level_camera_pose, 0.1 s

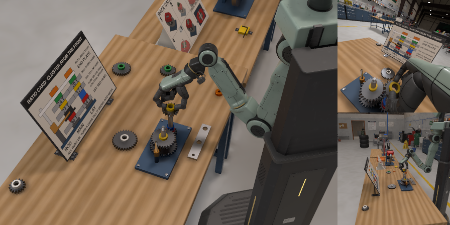R 6 1292 1175, -5 95 -31, -99 0 15, 16, tips 22 32 129, 24 79 131, 8 55 76, -13 51 68. Base. Camera 1464, 0 75 67, 100 0 0
R502823544495595469401500515016t500500500i500500500m500500500r500500500 B500500500

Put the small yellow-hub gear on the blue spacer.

R502824544496595469401500513000t501514494i503484493r500499500
